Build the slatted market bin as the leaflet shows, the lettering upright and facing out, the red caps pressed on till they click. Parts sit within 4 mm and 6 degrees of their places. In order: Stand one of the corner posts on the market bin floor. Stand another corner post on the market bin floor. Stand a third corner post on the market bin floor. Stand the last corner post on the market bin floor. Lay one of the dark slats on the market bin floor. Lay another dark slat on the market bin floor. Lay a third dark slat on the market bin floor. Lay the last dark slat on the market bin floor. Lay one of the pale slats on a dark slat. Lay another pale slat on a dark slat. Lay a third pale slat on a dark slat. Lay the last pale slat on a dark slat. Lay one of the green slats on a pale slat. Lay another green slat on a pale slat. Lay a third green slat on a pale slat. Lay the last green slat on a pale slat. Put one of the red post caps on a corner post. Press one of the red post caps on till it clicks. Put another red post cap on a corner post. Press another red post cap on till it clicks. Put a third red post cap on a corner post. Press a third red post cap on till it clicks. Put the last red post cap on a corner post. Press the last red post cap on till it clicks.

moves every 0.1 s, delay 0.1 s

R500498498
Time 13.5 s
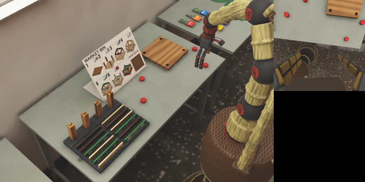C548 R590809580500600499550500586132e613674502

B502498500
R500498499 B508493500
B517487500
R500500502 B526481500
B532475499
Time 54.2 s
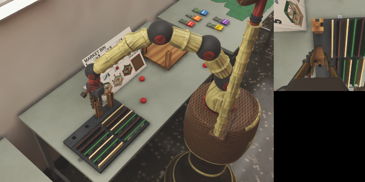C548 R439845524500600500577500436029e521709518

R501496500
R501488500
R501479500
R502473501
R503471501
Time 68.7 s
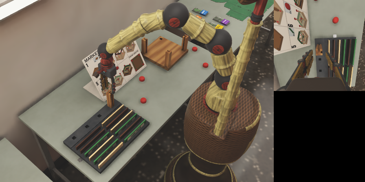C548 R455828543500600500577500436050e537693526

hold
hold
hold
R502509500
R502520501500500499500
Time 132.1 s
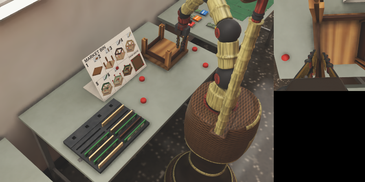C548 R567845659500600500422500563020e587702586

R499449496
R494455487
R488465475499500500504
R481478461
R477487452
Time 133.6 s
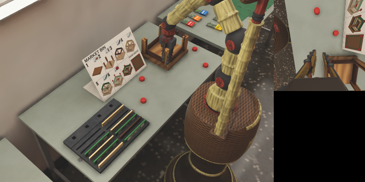C548 R535829594501600500423500564024e579679544

R474505447
R474505447
R473505447
R473505447
R473505447
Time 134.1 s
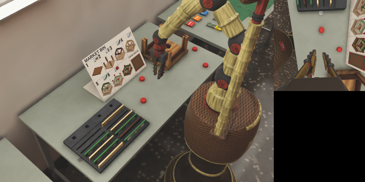C548 R521832567501600501423500564024e574679534

R474505447
R474505447499500501500
R474505447
R473505448
R474505448
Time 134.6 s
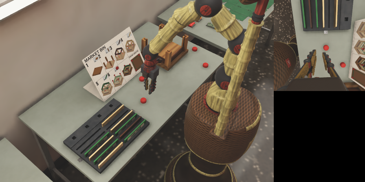C548 R508835540501600501423500564024e567680524

R474507448
R474509448
R476512451
R478514456
R482518464
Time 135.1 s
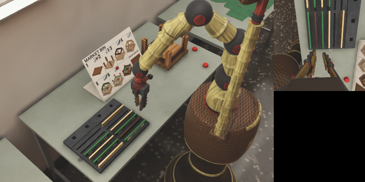C548 R495841516501600501423500564024e556685514

R485521471
R491523482
R495521491499501501500
R499515498
R501509500
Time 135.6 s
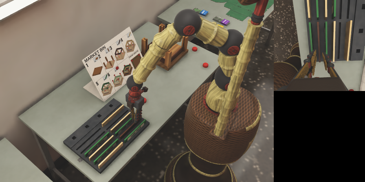C548 R492851509501600501424500565024e546692510

R501503500
hold
hold
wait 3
R502499502
R502499503
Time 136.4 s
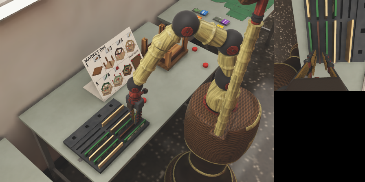C548 R492853509500600500424500565024e545693510

hold
hold
hold
R502505500
R502511501
R502516501
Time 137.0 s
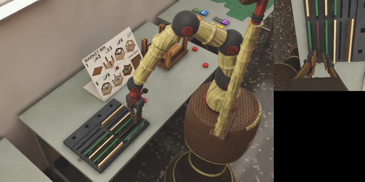C548 R492854509500600500424500565024e544694511

R501516501499499500500
R502515501
R502511501500500500500
hold
hold
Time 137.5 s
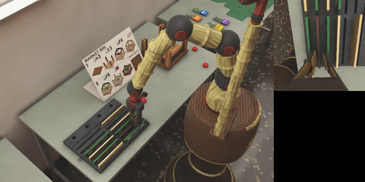C548 R492862510501600500423501564024e539699511

hold
R501498500500500500476
hold
hold
hold
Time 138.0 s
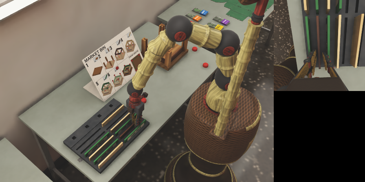C548 R492862510501600500423501564024e539699511

hold
hold
hold
hold
hold
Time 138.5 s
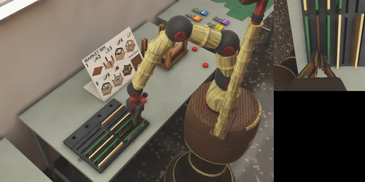C548 R492862510501600500423501564007e539699511

hold
R501497501
R501488501
R501477500
R501470500500500501500
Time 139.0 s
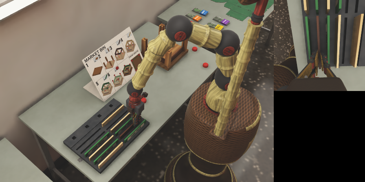C548 R492860510501600500423501564007e542696511

R503468502
R507466511500503500500
R510464522500506499500
R516468534499509499500
R520473544500511499500
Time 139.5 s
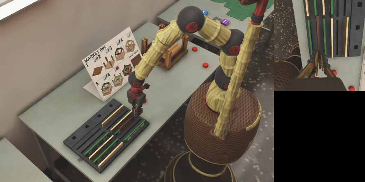C548 R495843515500600500427500568007e555686515

R522479550500513500500
R523483552501513499500
R524487552501513499500
R523489552501514499500
R524489552501514499500
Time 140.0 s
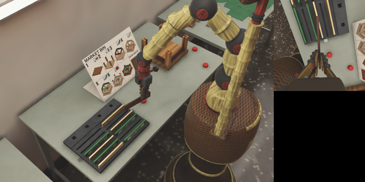C548 R506834543500600498446502584007e566680525

R524489553501514499500
R524489553501514499500
R524490553501514499500
R524490553501513499500
R524490553501513499500
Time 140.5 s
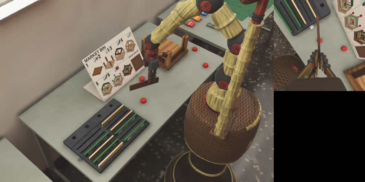C548 R518829570501600498468502595007e573678534

R524489553501514499500
R524489554501514499500
R524490553501514499500
R524490553501514499500
R523490553501514498500
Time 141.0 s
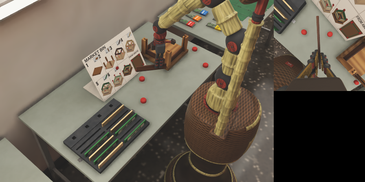C548 R529824597501600497492503600007e577679544

R523489553501514498500
R523490553501513499500
R524489552501514499500
R524489552501514499500
R523490552501514499500
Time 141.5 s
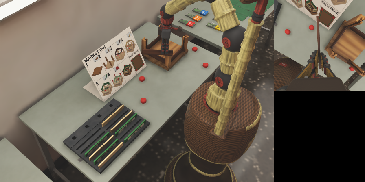C548 R539819621502600497514503599007e580682556

R522490552501513499500
R523490551501513499500
R523489551501514499500
R523489551501514499500
R523490551502514499500
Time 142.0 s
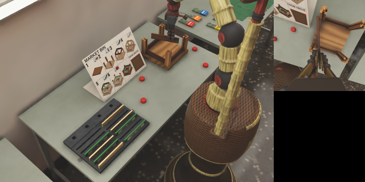C548 R552814651502600496539503592007e583687571

R522492550501513499500
R522496548501513499500
R521500545501512499500
R518506539502511499500
R514511532502509500500
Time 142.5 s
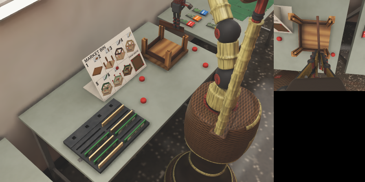C548 R562814674503600496557502582007e586698587

R509515519501506500500
R505516508
R502513501
R500508499
R500503498
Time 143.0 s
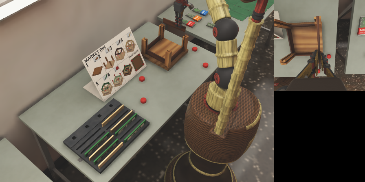C548 R565821681503600496563501578007e586704592

hold
hold
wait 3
R500498497
R500498496
hold
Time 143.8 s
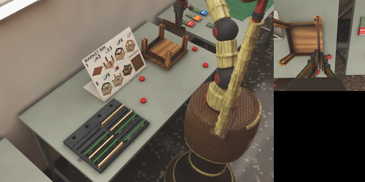C548 R565822681503600497563501578007e586704592

hold
hold
R500498499
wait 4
R501502498
R502506497501500500500
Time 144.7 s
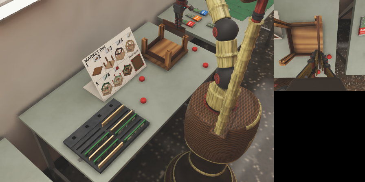C548 R565823681503600497563501578007e586704592

R502508497
R501505498
R500503499
R500503499
R500503499
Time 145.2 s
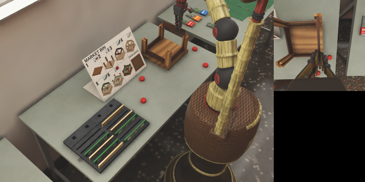C548 R565826680503600497563500578007e586705593

R499502499
R499502499
R500503499
R501504499
R501503499
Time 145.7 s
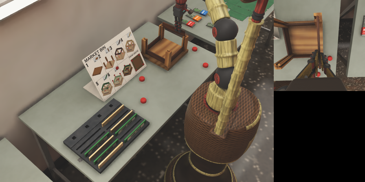C548 R565829681503600497563500578007e585706594

R501501498
hold
hold
hold
R501508498502500501500
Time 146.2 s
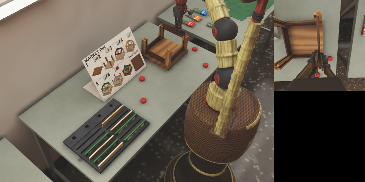C548 R565830681503600497563500578007e585707594

R501519498503500503500
R501529497
R501532499
R501537499
R500538499
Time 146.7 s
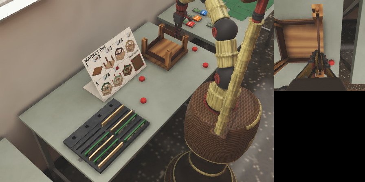C548 R565847680500600499563500578007e585713598

R500533498
R500526498
R501517498
R501509498501500500513
R501503498
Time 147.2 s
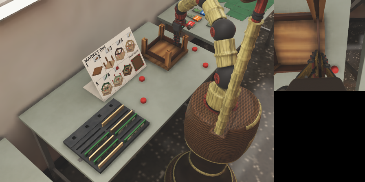C548 R565858680500600500563500578007e584720602

R500500498
hold
hold
hold
hold
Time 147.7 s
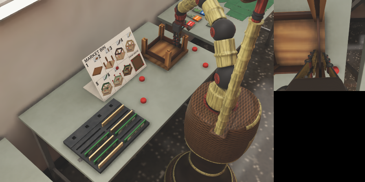C548 R565859680500600500563500578020e584721602

hold
hold
R501486499
R501474499
R500462499
R500458497
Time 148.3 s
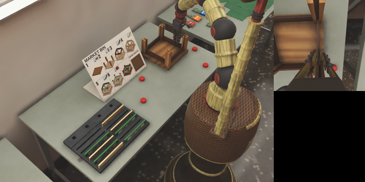C548 R565850680500600500563500578020e585715599

R500451499
R500448497
R495453488499498500500
R490463476499495500504
R483476462499493500500
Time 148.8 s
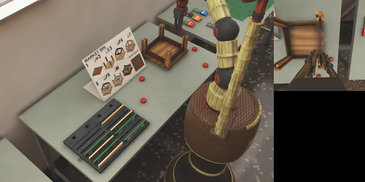C548 R563828676500600500560500580020e586702589

R478484453500491500500
R476492447500489500500
R476496446500489500500
R476501446499489500500
R476502448499489500500
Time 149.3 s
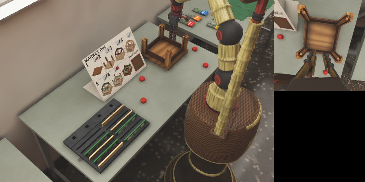C548 R551824650500600501545499589024e582690573

R476503448499489500500
R476502447499489500500
R476502446499489501500
R476502446499489501500
R476503446499489500500
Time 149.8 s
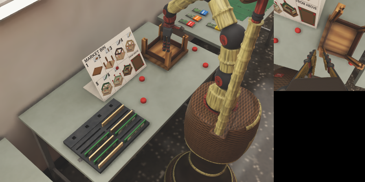C548 R538827621500600501525499597024e578684558

R475503447499489500500
R476503447499489501500
R476502447499489501500
R476502447499489501500
R476503446499489500500
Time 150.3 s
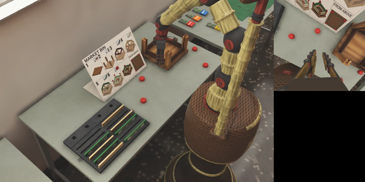C548 R525829594500600501505499600024e575681545

R476503447499489500500
R475502447499489501500
R475503447499489501500
R476503447499489501500
R476503448499489501500
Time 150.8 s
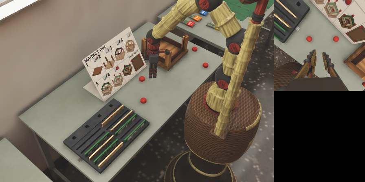C548 R514831569501600501488499599024e570680534

R476503448499489501500
R476503448499489500500
R475502447498489500500
R475502447498490501500
R476502448499490501500
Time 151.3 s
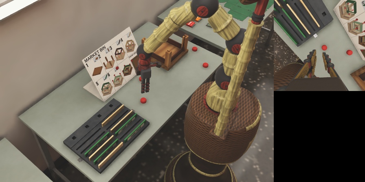C548 R501833540501600501467499595024e564681524

R477503448499489501500
R476503447498489501500
R475502447498489501500
R475502448499489500500
R475502448499489500500
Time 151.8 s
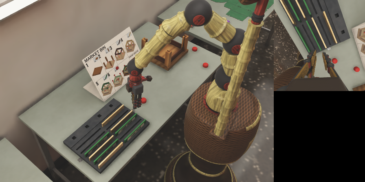C548 R490835516501600501451499587024e556684513

R476503448499489501500
R476503447498489501500
R476503447499489501500
R475504448499489501500
R476506449499489500500
